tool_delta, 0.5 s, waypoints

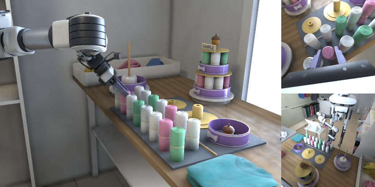R -63 344 1081, 66 75 5, 9 -1 -100, 41. Base. Camera 449, 0 31 95, 100 0 0

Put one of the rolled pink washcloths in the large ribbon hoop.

R527501471500500500489
